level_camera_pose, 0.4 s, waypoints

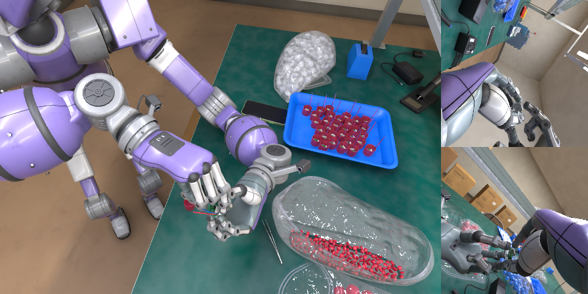R -12 408 197, 36 82 -44, 77 -53 -36, 13, tips 15 27 124, 15 68 125, 6 44 65, -10 42 58. L 2 423 195, -59 -74 -31, 16 -49 86, 17, tips 15 -29 124, 24 -59 125, 5 -61 125, -10 -43 56. Camera 1453, 1 80 61, 100 -1 0
R497602299536582456577447464013t500500500i500500500m500500500r500500500 L500606299441426469516451586017t500500500i500500500m500500500r500500500

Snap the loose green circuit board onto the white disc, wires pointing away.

R496600301540579454573442464016t500498500m500500505r500499507 L500606299441426469516451586002t500485496i499505498m501510496
